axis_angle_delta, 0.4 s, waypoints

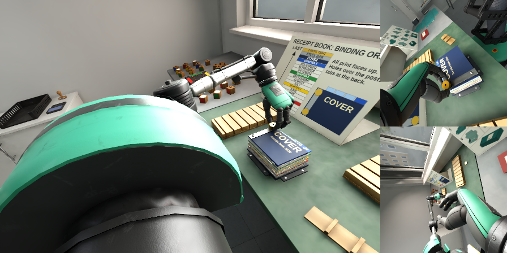R 424 -123 1137, -28 93 25, 70 38 -60, 19, tips 15 30 124, 24 64 125, 6 64 125, -10 40 66, -22 39 59. L 468 485 841, 1 0 -100, -8 100 0, 19, tips 14 -30 124, 24 -66 126, 5 -62 124, -10 -43 56, -22 -42 51. Base. Head 73 34. Camera 111 84 1249, 13 79 -60, 94 -30 -18

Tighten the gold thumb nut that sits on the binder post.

right position: 0.0 0.1 0.0; gripper: 1.9; thumb: 0.0 0.0 0.0; index: 0.0 0.0 0.0; middle: 0.0 0.0 0.0; little: 0.0 0.0 0.0
left position: -0.1 0.0 -0.3; rotation: 0.39 0.88 -0.29 0.4; gripper: 2.7; thumb: 0.1 0.3 -0.1; index: 0.0 -0.4 0.0; middle: 0.0 -0.6 0.0; ring: 0.0 0.0 0.0; little: 0.0 0.0 0.0
base: 0.0 0.0 0.0
head: -0.2 0.0
